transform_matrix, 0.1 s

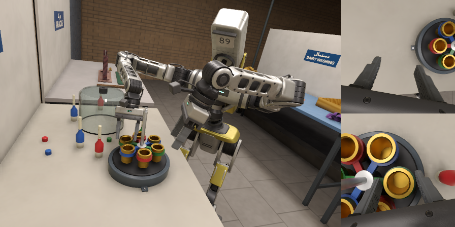R 460 -230 124, 37 21 -91, 49 -87 0, 60. L 578 28 277, 17 -30 -94, -87 -50 0, 60. Base. Camera 1072 220 571, -84 -38 -39, -46 87 16
right matrix: 0.791 0.489 0.369 0.460 0.443 -0.872 0.207 -0.230 0.423 -0.001 -0.906 0.124; gripper: 0.060
left matrix: 0.468 -0.867 0.172 0.578 -0.814 -0.498 -0.297 0.028 0.344 -0.001 -0.939 0.277; gripper: 0.060
base: 0.000 0.000 0.000

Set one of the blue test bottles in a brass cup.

right matrix: 0.791 0.489 0.369 0.460 0.442 -0.873 0.207 -0.230 0.423 -0.001 -0.906 0.128; gripper: 0.066
